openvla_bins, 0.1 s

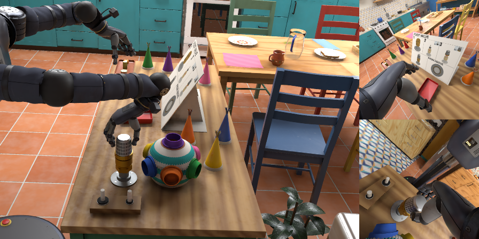R -179 72 1186, -8 87 49, -99 1 -16, 51, tips 15 14 125, 22 79 125, 4 80 126, -12 80 122, -28 83 109. L -212 -239 1424, 26 91 33, -45 42 -79, 96, tips 15 12 123, 21 -106 124, 4 -106 125, -13 -107 122, -28 -104 102. Base. Camera 1615, 7 -86 -50

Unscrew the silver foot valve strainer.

128 128 128 125 164 150 134 128 128 128 128 128 128 128 128 128 128 128 128 128 128 128 128 128 128 128 128 128 255 128 128 128 128 128 128 128 128 128 128 128 128 128 128 128 128 128 128
